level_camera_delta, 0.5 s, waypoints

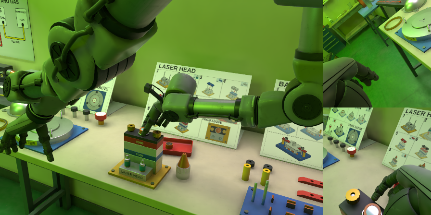R -35 428 862, -48 88 -4, 8 9 99, 27, tips 15 18 124, 23 75 126, 5 44 68, -12 42 60, -27 38 55. L -330 424 696, 0 100 0, 90 0 -43, 96, tips 15 12 123, 26 -105 124, 5 -106 125, -16 -106 122, -40 -102 103. Base. Camera 578, 1 38 93, 100 -4 0

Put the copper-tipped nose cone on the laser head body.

R505492500500500500501t500499500i500501500m500499505r500498505l500500504 L500500500
